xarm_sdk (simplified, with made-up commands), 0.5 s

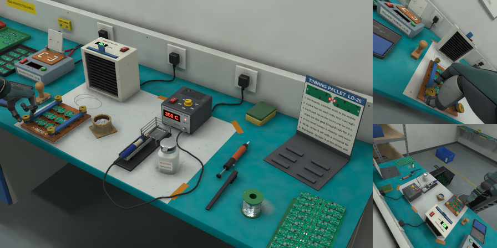R 399 301 49, 0 0 -100, 77 63 0, 15, tips 16 25 124, 15 66 126, 6 44 71. Base. Camera 832 -947 917, 6 80 -60, 100 -7 0
arm.set_servo_cartesian([399.1, 301.2, 48.8, -179.9, -0.2, 129.4])
arm.set_gripper_position(132)
arm.move_thumb(15.5, 25.1, 124.0)
arm.move_index(15.2, 66.3, 125.5)
arm.move_middle(6.2, 43.7, 71.0)
base.move(0.0, 0.0, 0.0)

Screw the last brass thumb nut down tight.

arm.set_servo_cartesian([399.9, 300.6, 49.0, -179.9, -0.2, 129.3])
arm.set_gripper_position(16)
arm.move_thumb(1.0, 35.3, 124.3)
arm.move_index(30.4, 57.1, 124.8)
arm.move_middle(6.2, 43.7, 70.3)
